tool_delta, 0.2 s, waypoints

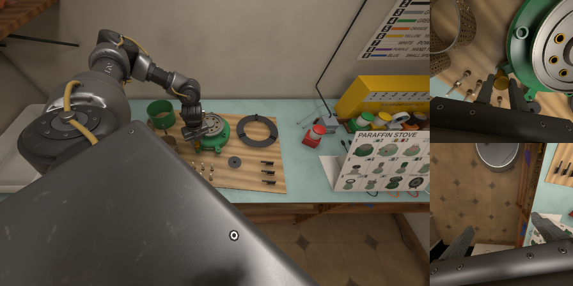R 423 336 -25, 0 100 0, -31 0 95, 110. L -86 671 459, 0 100 0, 89 0 45, 28. Base. Head 43 56. Camera 780, 0 83 57, 100 0 0

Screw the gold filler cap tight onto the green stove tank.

R499500500 L501500510500500500472 B500500500
